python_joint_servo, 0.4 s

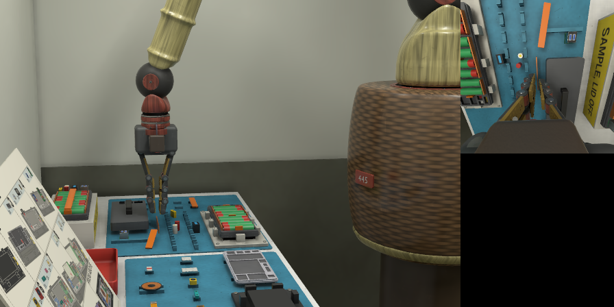R joints 30 54 11 93 1 22 -105, 553 -294 875, 0 0 -100, 97 -25 0, 8. Torso joints 407. Base. Camera 1009 1130 1270, -40 -90 -18, -91 41 0
arm.servo_j([0.516, 0.945, 0.200, 1.616, 0.010, 0.377, -1.838])
arm.gripper.move(0.008)
torso.move(0.407)
base.move(0.000, 0.000, 0.000)

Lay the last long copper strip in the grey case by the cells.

arm.servo_j([0.515, 0.961, 0.203, 1.604, 0.010, 0.370, -1.842])
arm.gripper.move(0.009)
